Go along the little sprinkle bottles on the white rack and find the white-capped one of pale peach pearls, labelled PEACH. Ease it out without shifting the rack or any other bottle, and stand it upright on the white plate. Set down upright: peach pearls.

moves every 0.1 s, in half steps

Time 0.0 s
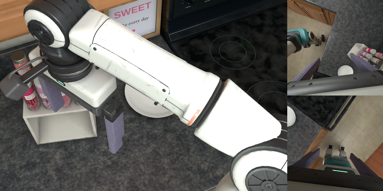C556 R589649294500600500580500440128e629599233 L475642330500600500420500560128e537595293

L500500500500500500460
L501504504500500500460
L503508510500500500460
L504518520495504506500
L504530532490510514460
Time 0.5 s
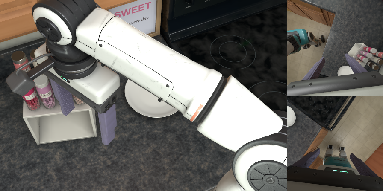C556 R589649294500600500580500440128e629599233 L475645333497600498422499562088e538596295

L506542546482518524460
L505550557476526537460
L503556564472528544460e568558550
L501558571469530549476e568570552
L498558574470530551500
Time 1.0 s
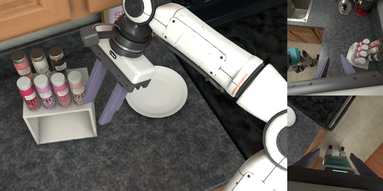C556 R589649294500600500580500440128e629599233 L476660350457588479442491581048e553610309

L499556578470528553500
L497552578470526553500
L493550580468526554500
L489548579468524554500e529614546
L486544576470520551500
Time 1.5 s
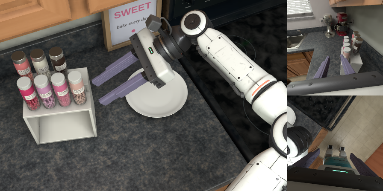C556 R589649294500600500580500440128e629599233 L474674371416547473467495594045e567640323

L481534567476516543500
L477526555484512530500
L476516539493506517500
L481508520496502508500
L488504510
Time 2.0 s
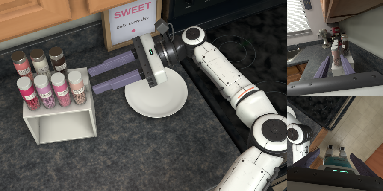C556 R589649294500600500580500440128e629599233 L469679382407525474474500596045e564658332

hold
hold
L499500498
L491502497
L482504495501502497500
L468508491
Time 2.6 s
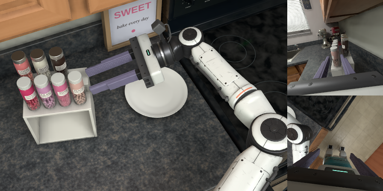C556 R589649294500600500580500440128e629599233 L466680382407526475474500597045e563658332

L459512488
L457512488e490496507
L464510492
L475506493
L482504495
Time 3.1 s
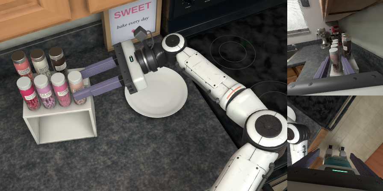C556 R589649294500600500580500440128e629599233 L457682379407527476475500597045e561658334

hold
hold
L500500500500500500483
hold
L500500500
hold
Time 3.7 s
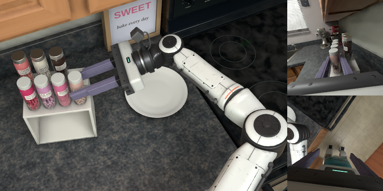C556 R589649294500600500580500440128e629599233 L455683379407527475475500597033e561658334

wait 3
L500500500500500500495
hold
hold
L502492499
L504486501
L513482502
L522484504
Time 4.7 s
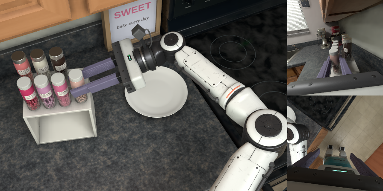C556 R589649294500600500580500440128e629599233 L457680379407527476475500597032e561657334

L531486505
L540490507
L550494507
L557496509
L564502518500506500500
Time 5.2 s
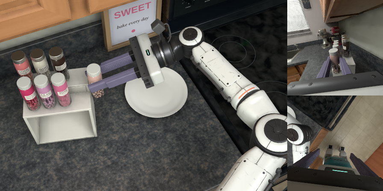C556 R589649294500600500580500440128e629599233 L469678381407527476475500597032e565657331

L570510531500512500500e521502481
L574520544500516500500
L576530556500520500500
L574540563500522500500
L569544567500524500500
